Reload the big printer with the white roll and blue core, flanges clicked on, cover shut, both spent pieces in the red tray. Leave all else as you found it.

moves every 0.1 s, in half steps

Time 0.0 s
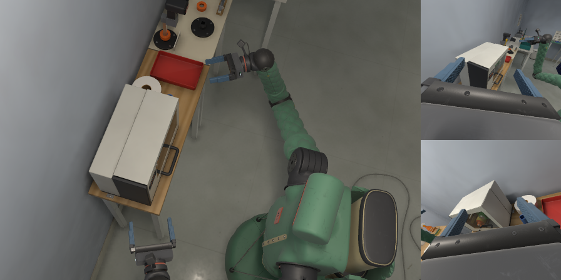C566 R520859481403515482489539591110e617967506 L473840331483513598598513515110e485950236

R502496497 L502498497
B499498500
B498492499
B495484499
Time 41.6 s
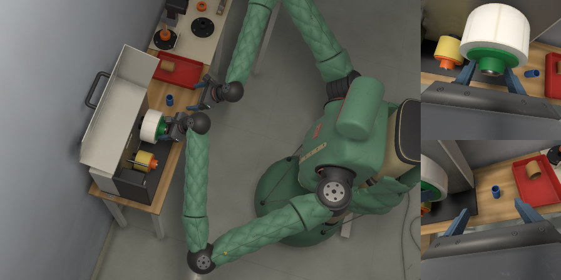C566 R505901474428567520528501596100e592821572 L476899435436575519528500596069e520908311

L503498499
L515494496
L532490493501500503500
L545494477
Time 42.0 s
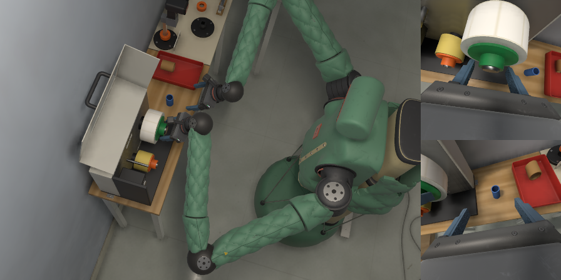C566 R505901474428567520528501596100e592821572 L478899435436575519528500596069e520908310

L550504459500500500488
L529526443
L502550429
L487562423
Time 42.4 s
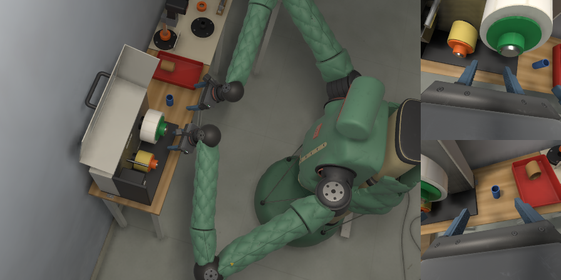C566 R505901474428567520528501596100e592821572 L486903425436574519528500596057e528911297

L485564422
L488558429
L489552434e557512430
L492538451
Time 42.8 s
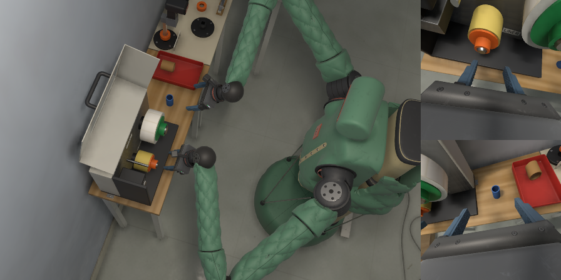C566 R505901474428567520528501596100e592821572 L482916408436574519528500596057e541916279

L495526468
L499514484
hold
hold
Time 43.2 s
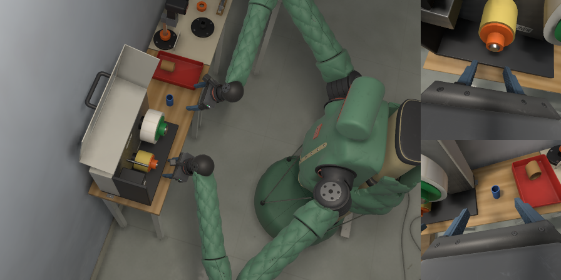C566 R505901474428567520528501596100e592821572 L481922402436574519528500596057e545916275

L488496507
L472496510
L458496515
L454496514
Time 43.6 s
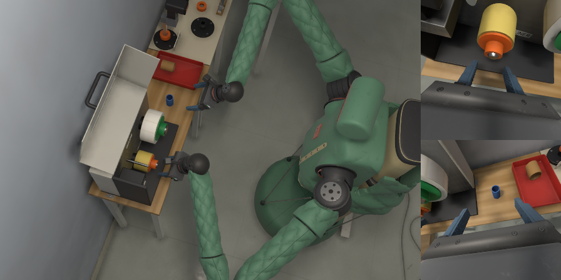C566 R505901474428567520528501596100e592821572 L475922404436574519528500596057e543917278

L459496513
L469496510499498502500
L484496506
hold
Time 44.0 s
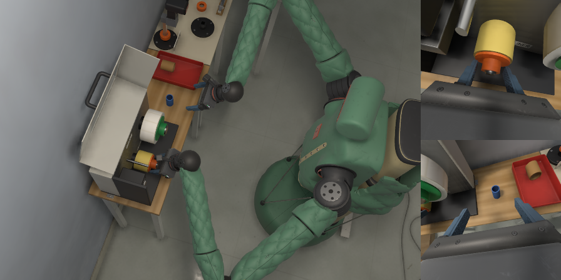C566 R505901474428567520528501596100e592821572 L468922406436574518527500596057e540917281

hold
L503496502500500500460
L502496501500500500460
L502496501500500500460
L503496502500500500460
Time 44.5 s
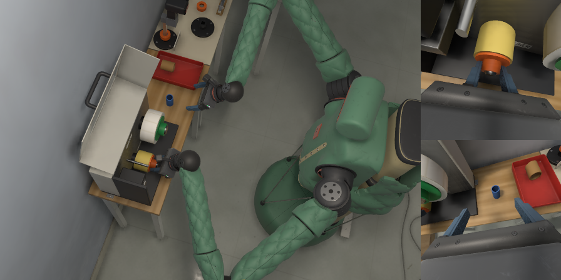C566 R505901474428567520528501596100e592821572 L468922406436574518527500596038e540917281

L503496502500500500490
L503496502500500500490
L503496502500500500490
hold
R501498498
R499500487
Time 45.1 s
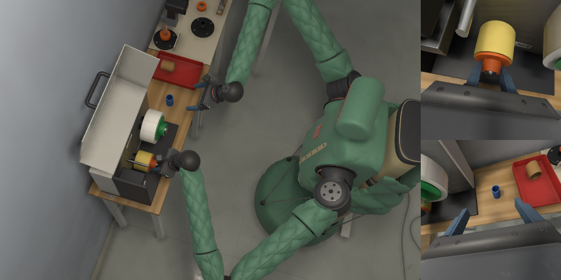C566 R504902474428567520528501596100e591821572 L468922406436574518527500596037e540917282

R495502472
R491504450e452498450 L510496500
R485508429501500498500e438496431 L521496497
R480510416e429500420 L534496492
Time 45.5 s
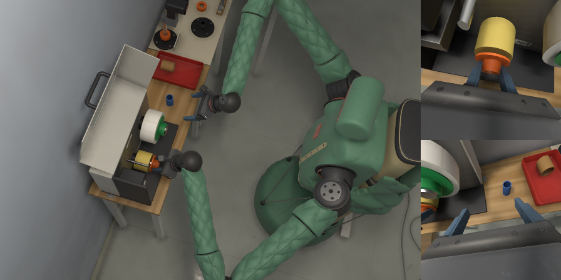C566 R501903461429567521528500596100e583820562 L470922405436574518527500596037e541917281

R479512410e428506417 L543496486
R476514408498500499500e429510413 L549492478500504500500
R473516411e433516413 L544486467500506500500
R472518410e436520413 L527474446500512500500
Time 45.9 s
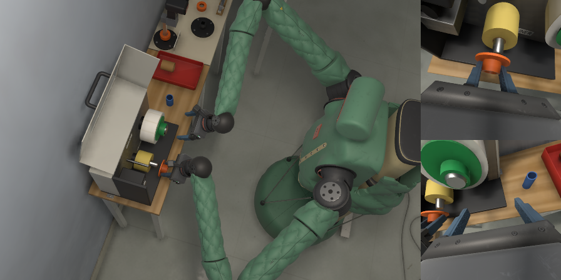C566 R495907441430568521528500596100e569820543 L480920399436574520531500595037e546915274

R469518411e440524411 L511464427500518500500
R466520411e443528410 L505456414500522500500
R467522414e446530412 L503454410500522500500
R464524418e449534412 L503454410500522500500
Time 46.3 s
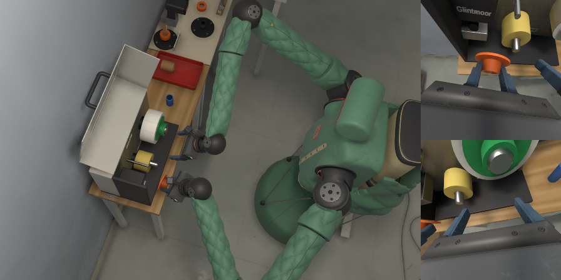C566 R487913421430568521528500596100e558824524 L480912380440574530545500589037e563907257

R463524419e452538414 L503456415500522500500
R465522423e459538419 L503460422500520500500
R470520434e468534427 L502468436500516500500
R478512454 L503476456500510500500
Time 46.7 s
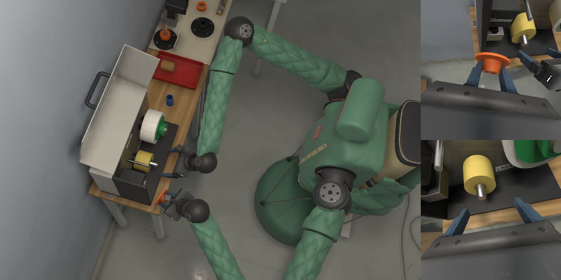C566 R480918405430568521528500596100e550829508 L480905364445574538557500582037e580898246

R489506470 L503480471500508500500
R496502488
L503494499
R502496501500500500500
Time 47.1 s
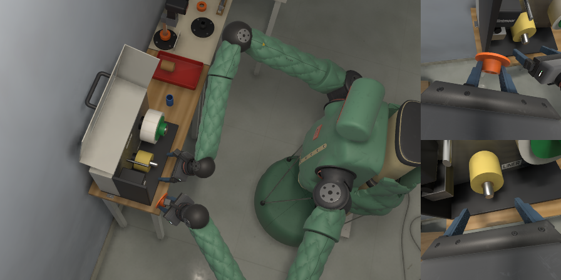C566 R478919403430568521528500596100e549831504 L481903361446574539559500581037e583896244

hold
R500496500
R487500505
R472502512
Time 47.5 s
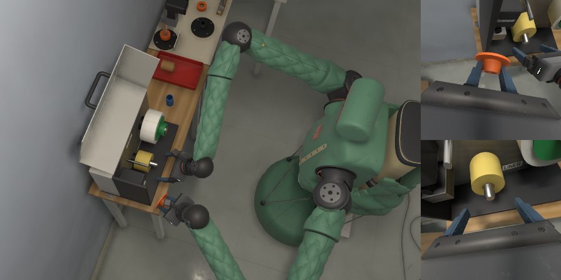C566 R476919403430568521528500596100e548832503 L481903361446574539559500581037e584896244

R457506517
R443506519e486528495
R440508520e486528493
R443506519e486530495
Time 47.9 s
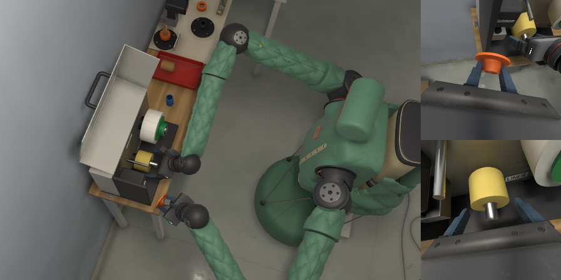C566 R464922407430568521528500596100e547835504 L480903361446574539559500581037e584896244

R455504516e487528494
R468502512
R484500506
hold
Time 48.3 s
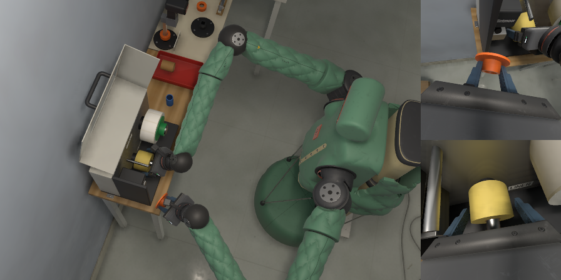C566 R457923409430568521528500596100e546838505 L480903361446574539559500581037e584896244

hold
R503496502500500500473
hold
hold
hold
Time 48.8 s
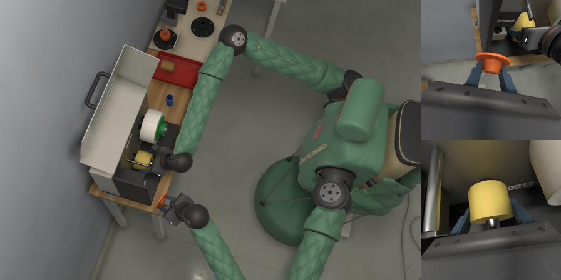C566 R457923409430568521528500596080e546838505 L480903361446574539559500581037e584896244

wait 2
R504496501
R517496497
R536496490
R557496483
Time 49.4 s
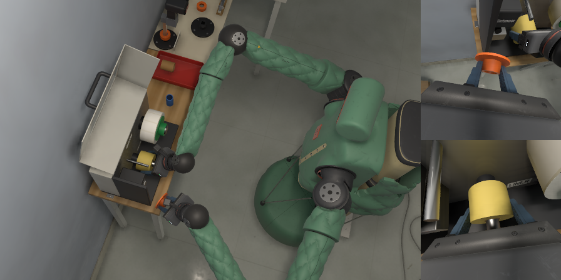C566 R461923408430568521528500596080e546837505 L480903361446574539559500581037e584896244

R574496480e502492487
R581496478e502488482
R579496484e502490487
R574492509e504492508
